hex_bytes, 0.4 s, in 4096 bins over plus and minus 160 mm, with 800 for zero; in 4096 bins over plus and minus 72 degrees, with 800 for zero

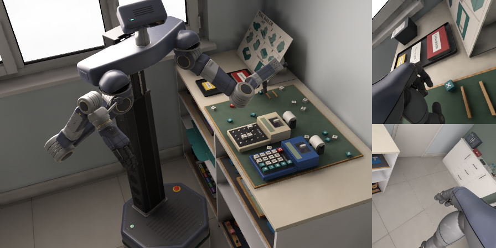R -307 1086 1197, 1 100 0, 74 -1 -67, 96, tips 15 -12 123, 21 106 124, 4 106 125, -13 107 122, -28 104 102. L 300 1352 1960, -1 100 0, 57 0 -82, 20, tips 16 -22 106, 17 -71 108, 7 -43 74, -10 -40 66, -21 -39 60. Base. Camera 1406, -4 62 78, 100 7 0

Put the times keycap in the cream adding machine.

80A7FF7FC80080080000080080080080080080080080080080080080080080080091571990A7F67FE7E2CAC800800800800800800800800800800800800800800800800800800
